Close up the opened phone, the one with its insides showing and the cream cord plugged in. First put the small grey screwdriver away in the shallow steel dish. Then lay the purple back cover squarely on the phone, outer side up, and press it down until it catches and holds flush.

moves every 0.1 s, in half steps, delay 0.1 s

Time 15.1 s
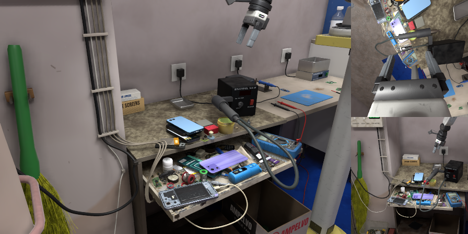C523 R555529468465593493481500598068

hold
R498506497
R496516491499502498500
R492532479496504495500
R485550466494506495500
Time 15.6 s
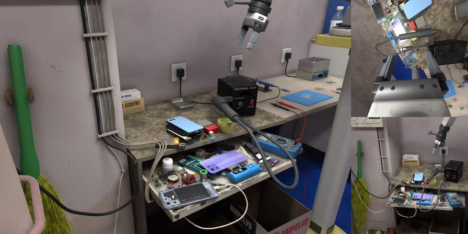C523 R554532466465594493482501598068

R479566455494508492500
R475578449496508491460
R474584445497510492460
R474586445497512492460
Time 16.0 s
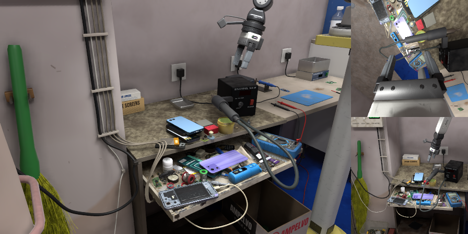C523 R550544458470595491487505599064

R474586445499512496475
R471584444503512500500
R470584445502512503500
R470584445501512504500
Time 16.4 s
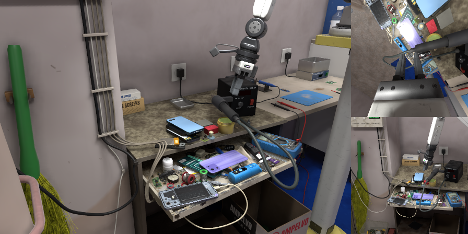C523 R544566445472596494497505600017

R470582445500512507500
R471582444502514509500
R470584445502514509500
R470584445503514508500
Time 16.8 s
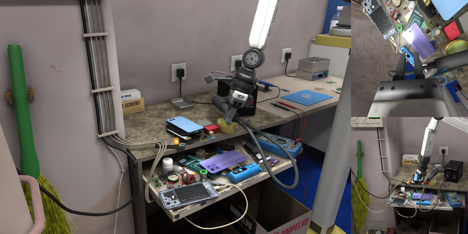C523 R538584433467594499507504600017

R472586449506516508500
R474588452506516508500
R479584461505516506500
R483576470504512505500
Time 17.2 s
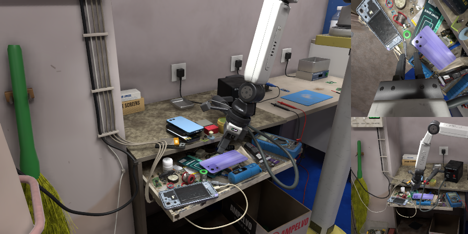C523 R532603422462592506518501598017

R487560480502508503500
R492540486
R497520492498502501500
hold
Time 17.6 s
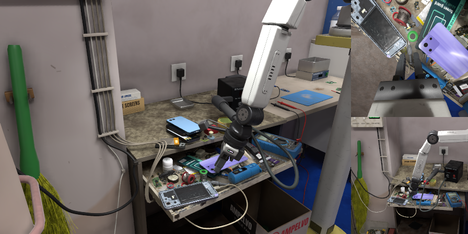C523 R529614419460591510523500597017

R500502500
hold
hold
R500502500
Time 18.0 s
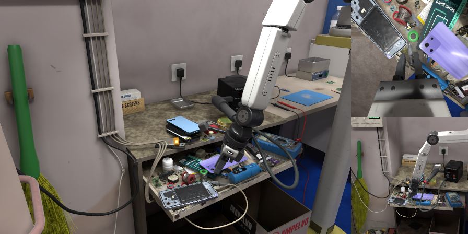C523 R529615418460591509524500597017

R500508500
R500518500
R499526498502502499500
R500532500
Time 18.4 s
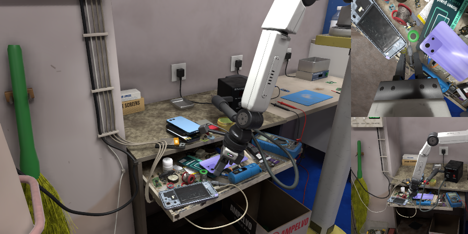C523 R529618418460591510524500597017

R500534500
R500532500
R500528500
R500520500
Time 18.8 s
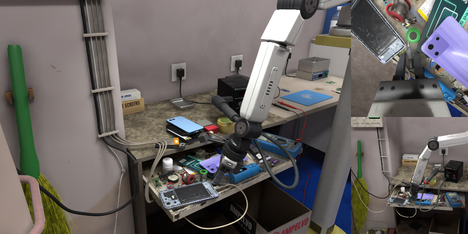C523 R529625418461591510525500597017

R500514500
R499508498
hold
R500502500
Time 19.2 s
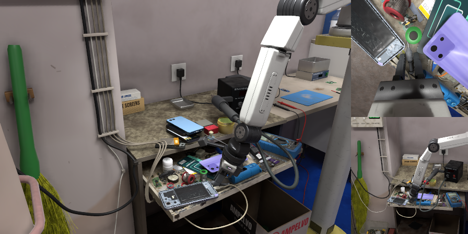C523 R529627418461591510525499597017

R500500500500500500483
R500500500
hold
hold
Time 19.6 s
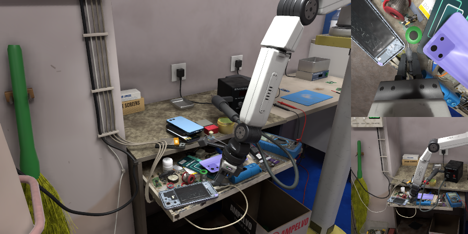C523 R529627418461591510525499597011

hold
hold
hold
R502490499
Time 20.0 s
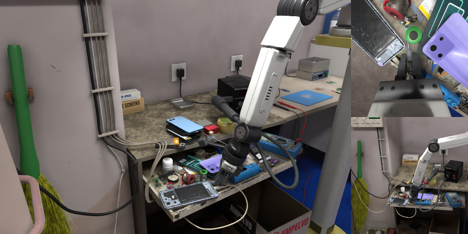C523 R529627418461591510525499597011

R506476498
R511454494500498497500
R514434492502496496500
R510418497
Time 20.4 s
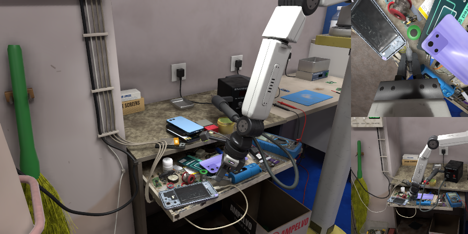C523 R531622418461592510524499597011

R504412509503500498500
R490416527503504498500
R478424544502508499500
R465438561501512502500
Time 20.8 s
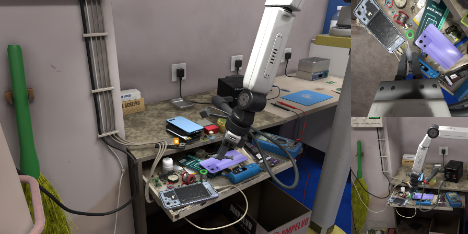C523 R530602421463592512525497597011

R458452574501516502500
R452466583503518500500
R450474587503518500500
R452482590501518502500
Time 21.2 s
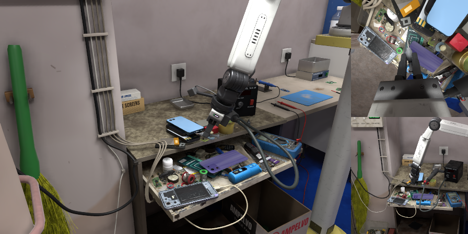C523 R521592437464592517536496593011

R456486592501518502500
R463488595500520500500
R473490597499520498500
R483492602500518497500
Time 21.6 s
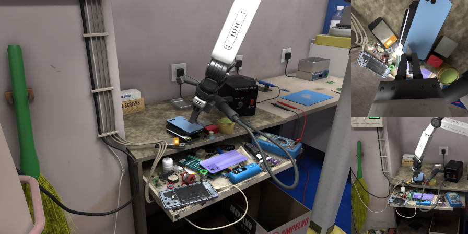C523 R513590457467592522549496587011

R492492603502518496500
R497494604502518496500
R497494604500518497500
R497494604499518498500
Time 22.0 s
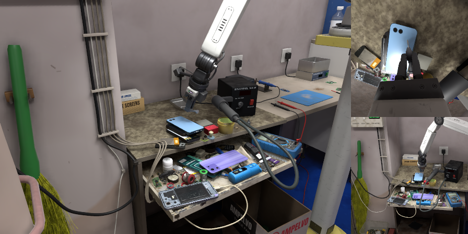C523 R511588477472592526559494581011

R497494604499518498500
R496494605500518500500
R496496605500518500500
R496498602498516501500
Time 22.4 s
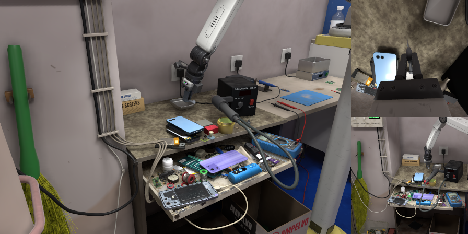C523 R510587499477593529569495572011

R495504601500516503500
R491516599501514504500
R487526594499514506500
R486532582500512507500
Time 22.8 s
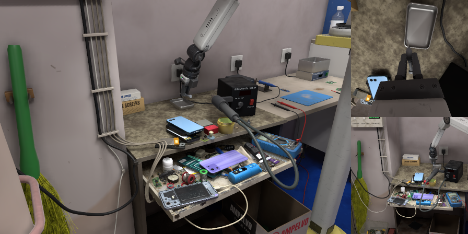C523 R509589524479593531578497563011

R487534570502510506500
R490526550501506504500
R493516530501504504500
R497508512
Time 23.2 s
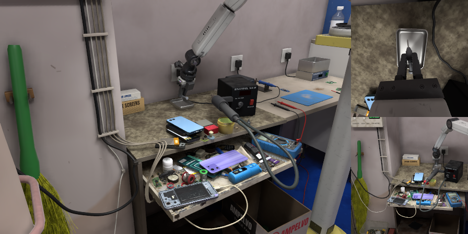C523 R506595537477592533582500558011

hold
hold
R500498500
R500500500500500500507
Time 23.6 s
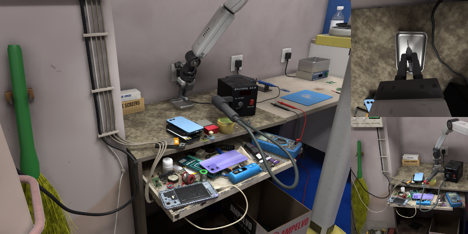C523 R506596538477591533582500557011

R500506500
R498512501
R497518500
R497524500
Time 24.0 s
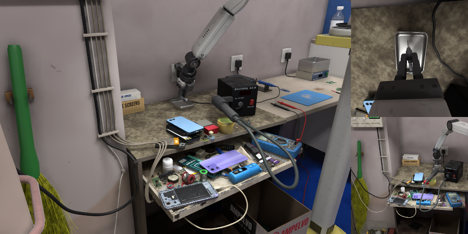C523 R506597538477591533582500557012

R500528500
R500526500
R500522500
R500514500500502500513
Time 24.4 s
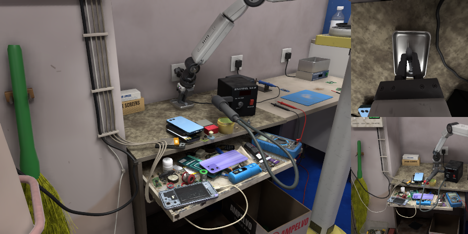C523 R506602538477591533582500557012

R500506500
R500502500500500500500
hold
hold
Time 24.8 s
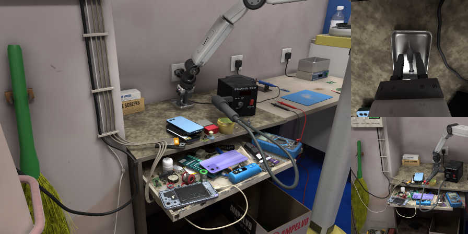C523 R506604538477591534582500557025

hold
R500488500
R500474497
R506454491502494496500
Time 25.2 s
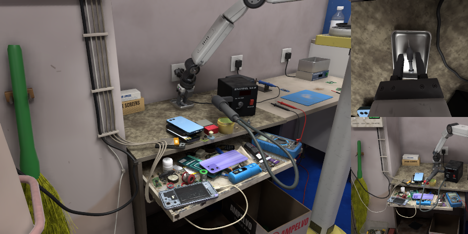C523 R506603538477591533582500557025

R516440481506486491500
R527430465511472484500
R537430450518456477500
R545436437524440472500
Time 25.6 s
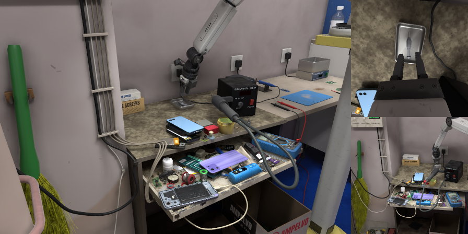C523 R510590533479591536572490568025

R552446429529428469500
R554452425530420470500
R554456422529418471500
R554462422527418473500
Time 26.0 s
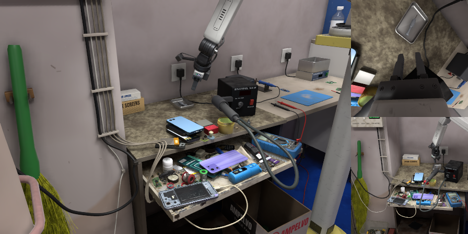C523 R521578517477587543522462590025

R554466422525418474500
R556474421521416477500
R556482418517416480500
R559490419516416481500
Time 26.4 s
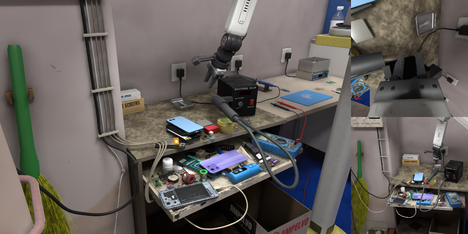C523 R533571500466585541461448576025

R559496419513418480500
R561502418509420481500
R560502416505418484500
R561504415502418486500
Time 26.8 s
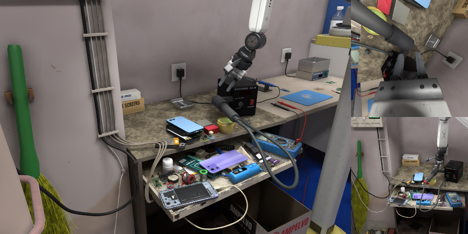C523 R544570485458587527423450539025

R560506413499418488500
R557512413496420488500
R552524416494424489500
R543540423493434490500
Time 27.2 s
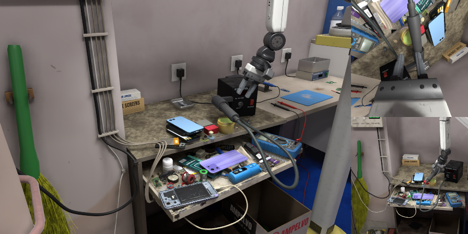C523 R559572464459591497411459481025

R524558438494450492500
R507572455495466494500
R490582470498482497500
R480586480
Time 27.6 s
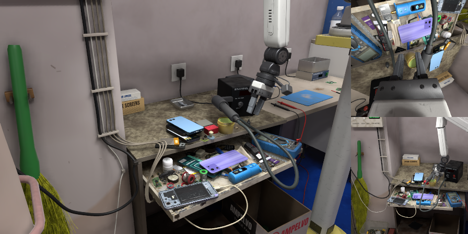C523 R563583453467593482419462455025

R476588485
R476586488
R480576490
R483562490
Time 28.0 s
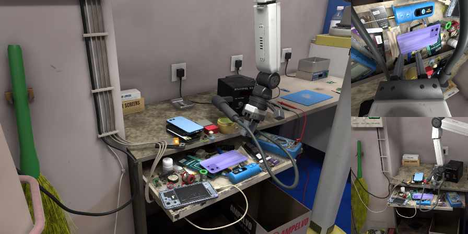C523 R558604448467593481420462453025

R488542494
R492526496
hold
hold
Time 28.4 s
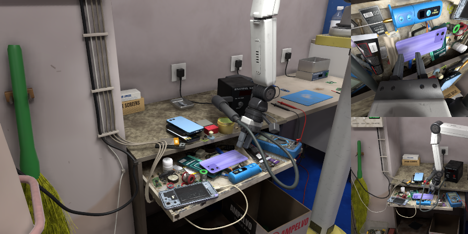C523 R556612447467593481420462453025

hold
hold
R501502502498500501500
R504506502496500505500
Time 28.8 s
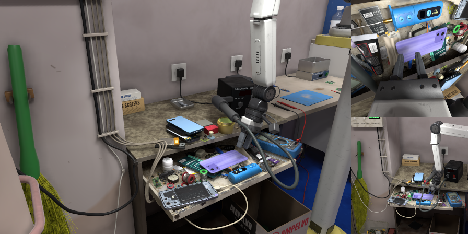C523 R556612447467593481420462453025

R508510504494500512500
R509514506490500517500
R513520508487500520500
R514522509485500524500
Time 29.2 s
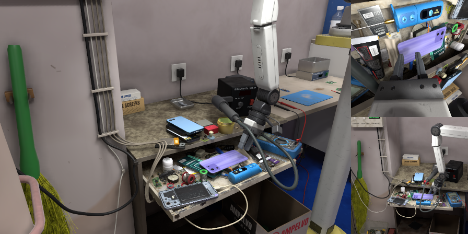C523 R557615448459588476424452455025

R513520508485500524500
R511520504488500521500
R504522502491500514500
R500522497494500509500
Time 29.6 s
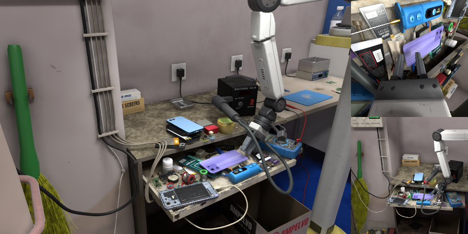C523 R559618449446578469433438460025

R495522494
R492524493
R491522494
R492516496497500502497
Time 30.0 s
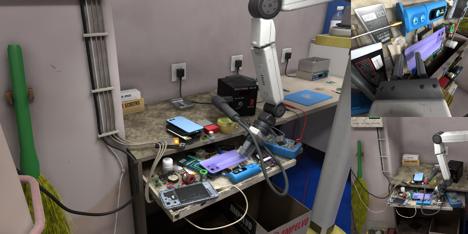C523 R558623448444576468435435461025

R493512498
R496508498497500502497
hold
R500506500496498501497
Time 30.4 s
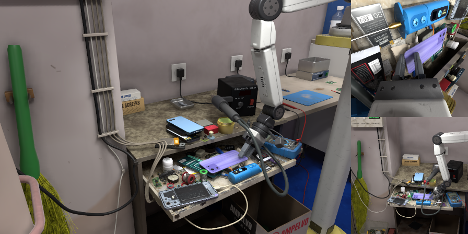C523 R557624448444576468434436461019

hold
R500506500497500502497
hold
R500506500496498501497
